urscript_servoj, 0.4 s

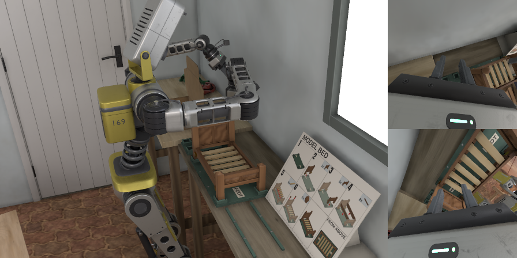R joints 90 8 -80 87 -91 100 120, 424 29 244, 0 0 -100, -66 -75 0, 42. L joints 93 76 -79 110 -88 63 6, 500 294 316, 56 -32 -76, -50 -87 0, 33. Torso joints 447. Base. Camera -134 -1393 933, 22 87 -44, 96 -28 -6
servoj([1.5624, 0.1419, -1.3923, 1.5136, -1.5904, 1.7447, 2.0860]) # right
rq_move(157) # right
servoj([1.6165, 1.3195, -1.3714, 1.9156, -1.5358, 1.0962, 0.0974]) # left
rq_move(179) # left
set_torso([0.447])
set_base([0.000, 0.000, 0.0000])

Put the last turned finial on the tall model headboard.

servoj([1.5196, 0.4740, -1.3759, 1.7900, -1.5778, 1.7465, 1.4933]) # right
servoj([1.6168, 1.3193, -1.3714, 1.9160, -1.5369, 1.0971, 0.0986]) # left
set_base([0.000, 0.000, 0.0002])
